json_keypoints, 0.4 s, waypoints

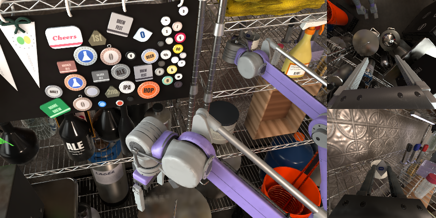R 534 -630 1320, 8 -97 -23, -100 -9 0, 33. L 482 177 1256, 0 0 -100, 0 100 0, 80. Camera 255 459 1945, 39 -59 -71, -83 -55 0
{"right": {"points": [524.3, -514.0, 1348.0, 560.6, -628.0, 1320.3, 508.3, -632.6, 1320.4]}, "left": {"points": [481.8, 176.9, 1375.9, 481.7, 226.9, 1255.9, 481.7, 126.9, 1255.9]}}

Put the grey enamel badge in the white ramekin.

{"right": {"points": [533.1, -577.4, 1355.9, 553.2, -691.0, 1321.5, 533.0, -692.8, 1321.4]}, "left": {"points": [481.7, 176.8, 1375.9, 481.6, 226.8, 1255.9, 481.6, 126.8, 1255.9]}}
